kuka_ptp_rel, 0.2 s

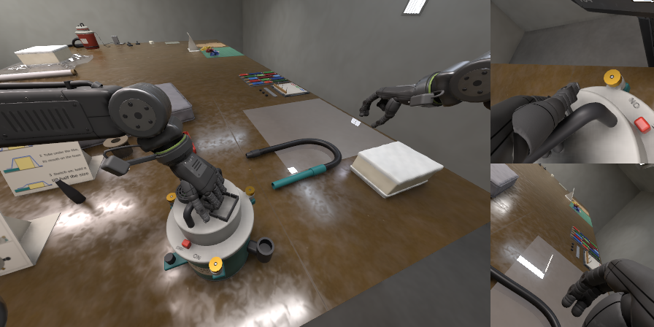R joints 141 74 -123 104 90 -53 21, 549 -345 353, 25 5 -97, 95 20 26, 32, tips 12 17 105, 20 62 105, 5 61 105, -8 34 55, -18 33 50. L joints 122 49 -103 127 125 -69 -33, 340 106 268, 7 26 -96, 27 92 27, 0, tips 54 -81 67, 19 -66 88, 4 -57 89, -11 -62 87, -26 -55 76. Torso joints 754. Base. Head 0 43. Camera 136 0 570, 73 0 -68, 0 -100 0

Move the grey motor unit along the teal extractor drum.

R: PTP_REL {A1 -0.01, A2 0.11, A3 0.00, A4 -0.12, A5 0.12, A6 0.02, A7 -0.23}
R: GRIP(32.3)
L: PTP_REL {A1 0.03, A2 -0.23, A3 0.04, A4 -0.08, A5 0.02, A6 0.03, A7 0.14}
L: SET_index({index_x 0.3, index_y 1.2, index_z -0.6})
L: SET_middle({middle_x 0.0, middle_y -1.9, middle_z 1.0})
L: SET_ring({ring_x 0.0, ring_y -2.7, ring_z 1.5})
L: SET_little({little_x -0.4, little_y -1.3, little_z 0.0})
